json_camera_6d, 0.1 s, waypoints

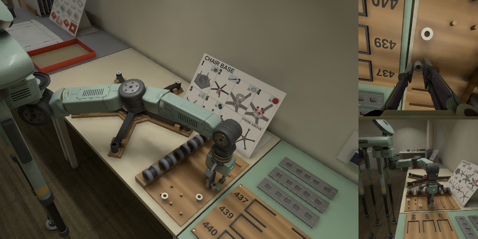R 128 227 941, -6 75 66, -80 -43 42, 22. Base. Camera 828, 6 -75 -66
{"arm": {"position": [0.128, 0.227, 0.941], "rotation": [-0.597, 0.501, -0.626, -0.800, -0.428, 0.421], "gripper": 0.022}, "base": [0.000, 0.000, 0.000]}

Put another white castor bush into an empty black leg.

{"arm": {"position": [0.127, 0.213, 0.935], "rotation": [-0.598, 0.501, -0.626, -0.799, -0.428, 0.422], "gripper": 0.020}, "base": [0.000, 0.000, 0.000]}
